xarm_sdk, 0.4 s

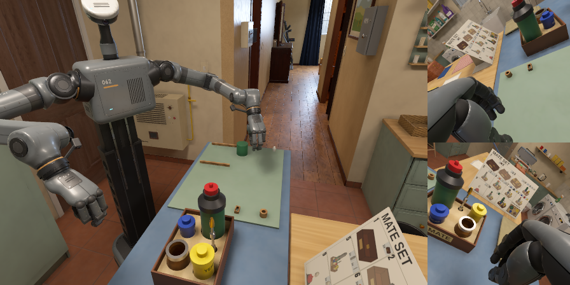R 577 -319 244, 1 0 -100, 94 34 1, 5, tips 16 36 124, 24 58 125, 6 58 125, -13 40 66. L 538 367 164, 2 -1 -100, -85 53 -2, 34, tips 17 -22 124, 26 -72 124, 6 -72 125, -13 -41 66. Base. Camera 1105 -381 663, -66 59 -46, 68 73 -4
right.set_servo_cartesian([577.3, -319.0, 243.5, 179.6, 0.1, 110.0])
right.set_gripper_position(47)
right.move_thumb(16.5, 36.0, 123.8)
right.move_index(24.5, 58.0, 124.7)
right.move_middle(5.6, 57.6, 124.8)
right.move_ring(-13.1, 40.5, 66.4)
left.set_servo_cartesian([538.1, 367.4, 164.5, -178.8, 0.2, -121.8])
left.set_gripper_position(302)
left.move_thumb(16.5, -21.6, 123.8)
left.move_index(25.8, -72.4, 124.4)
left.move_middle(5.6, -72.0, 124.6)
left.move_ring(-13.1, -40.5, 66.3)
base.move(0.0, 0.0, 0.0)

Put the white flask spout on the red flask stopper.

right.set_servo_cartesian([577.5, -319.2, 243.3, 179.6, 0.1, 110.0])
right.set_gripper_position(48)
right.move_thumb(16.5, 35.7, 123.9)
right.move_index(24.9, 58.0, 124.7)
right.move_middle(5.6, 57.5, 125.0)
right.move_ring(-13.3, 40.9, 66.5)
left.set_servo_cartesian([516.0, 478.7, 136.2, -179.6, 0.3, -112.7])
left.set_gripper_position(303)
left.move_thumb(16.6, -21.4, 123.8)
left.move_index(25.5, -72.4, 124.3)
left.move_middle(5.6, -72.1, 124.5)
left.move_ring(-13.4, -40.8, 65.9)
